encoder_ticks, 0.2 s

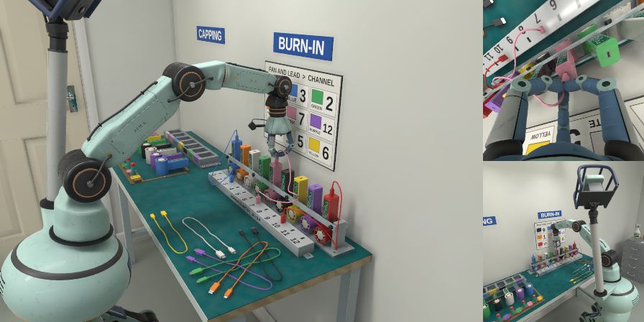R joints -4 38 56 -3 76 -25, 612 34 191, 0 -4 -100, 86 51 -2, 2, tips 0 -8 133, 8 5 133, -8 5 133. Torso joints 208. Base. Camera -127 -1037 683, 45 81 -37, 87 -49 -1
2000,2484,2683,2010,2909,1759,2,0,-8,133,8,5,133,-8,5,133,208,0,0,2048

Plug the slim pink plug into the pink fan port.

1998,2487,2678,2010,2912,1761,0,0,-9,133,8,5,132,-3,2,133,208,0,0,2048
